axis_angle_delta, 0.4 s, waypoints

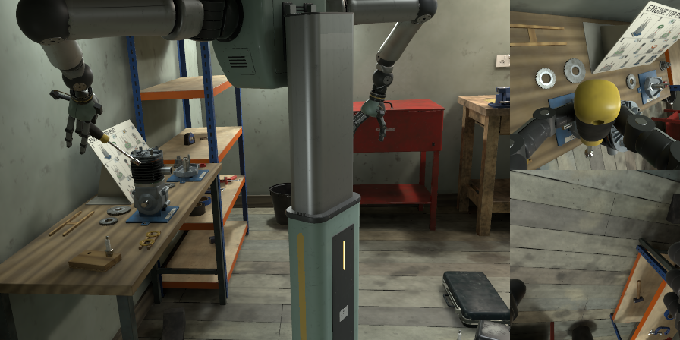R 94 -634 202, 26 5 -96, 62 76 21, 117, tips 0 -68 145, 23 67 147, 0 67 147, -23 67 147. L 529 295 364, 62 -39 -69, 20 -76 61, 25, tips 0 22 144, 23 -78 145, 0 -21 146, -23 -84 143. Base. Camera -784 1033 596, 64 -72 -27, -76 -65 -5

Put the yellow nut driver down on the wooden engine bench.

right position: 0.0 0.0 0.0; gripper: 11.8; thumb: 0.0 -0.1 0.0; index: 0.0 -0.1 0.0; middle: 0.0 0.0 0.0; ring: 0.0 -0.1 0.0
left position: -1.0 6.0 -7.4; rotation: -0.52 0.57 0.64 25.1; gripper: 1.1; thumb: 0.0 -2.5 -1.2; index: 0.0 0.0 0.0; middle: 0.0 3.9 -2.2; ring: 0.0 -0.4 -0.3
base: 0.0 0.0 0.0
